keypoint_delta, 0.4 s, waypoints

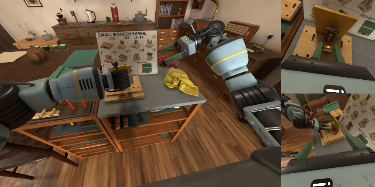R 124 205 468, -90 45 -2, -2 1 100, 110. L -110 359 452, -15 64 76, 98 -1 20, 34. Base. Head -10 46. Camera 1232, 0 72 69, 100 0 0

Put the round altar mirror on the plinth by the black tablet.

R500500500 L500506500466500494534499508
